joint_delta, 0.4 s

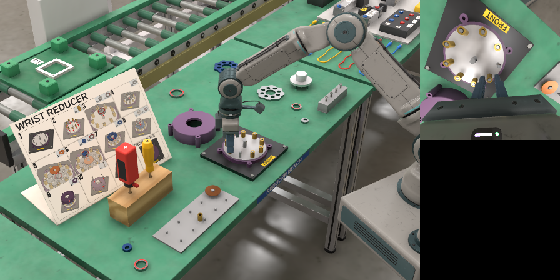R joints -17 48 31 86 -28 55 -4, 528 349 52, 0 -1 -100, -87 50 0, 21. Torso joints 532. Base. Camera -707 1140 1152, 70 -41 -59, -51 -86 0

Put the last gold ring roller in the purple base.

R452479506500513519545504 B500500500
